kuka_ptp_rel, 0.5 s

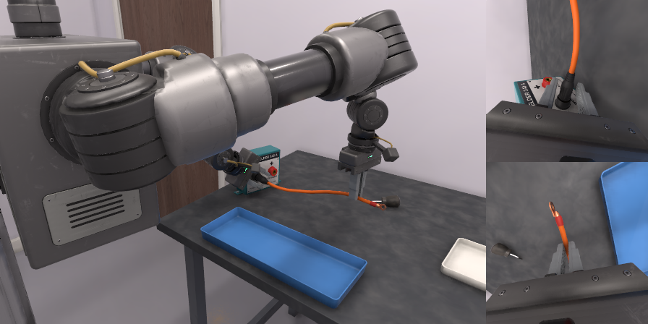R joints 101 11 -122 64 -67 23 -126, 641 -184 981, 0 0 -100, -100 -1 0, 8. L joints 90 11 -125 107 -61 -62 93, 599 120 922, 80 0 -60, -60 5 -80, 36. Torso joints 788. Base. Camera -48 -610 1378, 57 73 -38, 79 -62 -1

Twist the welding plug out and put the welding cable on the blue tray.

R: PTP_REL {A1 0.10, A2 0.16, A3 0.06, A4 0.22, A5 -0.02, A6 -0.04, A7 0.04}
R: GRIP(7.2)
L: PTP_REL {A1 3.98, A2 1.46, A3 5.78, A4 -8.07, A5 -0.88, A6 30.70, A7 -10.48}
